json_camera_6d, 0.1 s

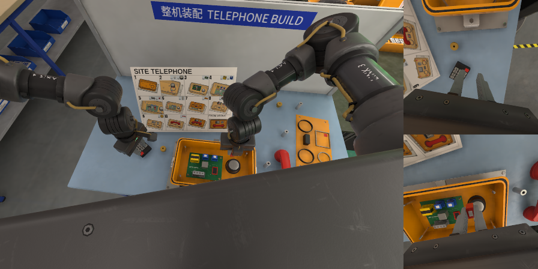R 120 67 678, 1 45 89, 100 4 -3, 15. L -238 54 672, 0 45 90, -40 82 -41, 28. Base. Camera 1559, 0 -45 -90
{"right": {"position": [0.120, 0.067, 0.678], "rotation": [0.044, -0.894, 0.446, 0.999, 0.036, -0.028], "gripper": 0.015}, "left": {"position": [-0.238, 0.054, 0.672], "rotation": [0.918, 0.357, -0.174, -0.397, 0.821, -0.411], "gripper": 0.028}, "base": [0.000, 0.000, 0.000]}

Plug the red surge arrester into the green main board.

{"right": {"position": [0.072, 0.109, 0.675], "rotation": [0.105, -0.890, 0.444, 0.994, 0.090, -0.055], "gripper": 0.007}, "left": {"position": [-0.238, 0.054, 0.672], "rotation": [0.918, 0.357, -0.174, -0.397, 0.821, -0.410], "gripper": 0.028}, "base": [0.000, 0.000, 0.000]}
